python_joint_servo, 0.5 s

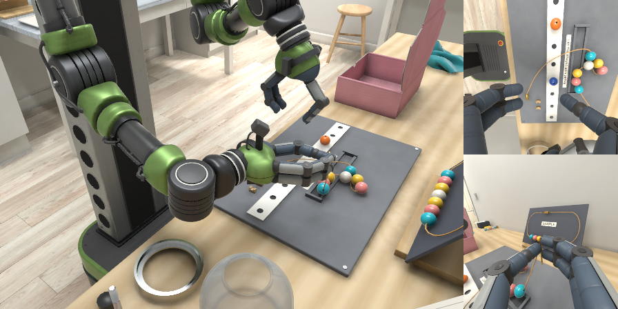R joints 10 9 73 90 -89 -8, 640 -105 135, 79 62 0, 62 -79 0, 0, tips 0 -7 146, 12 8 147, -12 7 147. L joints -30 10 110 -15 -83 -160, 515 7 131, 0 0 -100, 99 -11 0, 51, tips 0 36 135, 12 -32 133, -12 -32 133. Torso joints 648. Base. Camera 824 -615 523, -49 65 -59, 80 60 0
right.servo_j([0.179, 0.164, 1.277, 1.578, -1.546, -0.133])
right.gripper.move(0.000)
right.move_thumb(0.000, -0.007, 0.146)
right.move_index(0.012, 0.008, 0.147)
right.move_middle(-0.012, 0.007, 0.147)
left.servo_j([-0.517, 0.173, 1.920, -0.262, -1.444, -2.785])
left.gripper.move(0.051)
left.move_thumb(0.000, 0.036, 0.135)
left.move_index(0.012, -0.032, 0.133)
left.move_middle(-0.012, -0.032, 0.133)
torso.move(0.648)
base.move(0.000, 0.000, 0.000)

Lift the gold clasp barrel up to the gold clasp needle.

right.move_thumb(0.000, 0.002, 0.141)
right.move_index(0.012, 0.002, 0.144)
right.move_middle(-0.012, 0.000, 0.143)
left.servo_j([-0.582, 0.140, 1.914, -0.250, -1.397, -2.792])
left.gripper.move(0.024)
left.move_thumb(0.000, 0.022, 0.129)
left.move_index(0.012, -0.019, 0.131)
left.move_middle(-0.012, -0.018, 0.131)
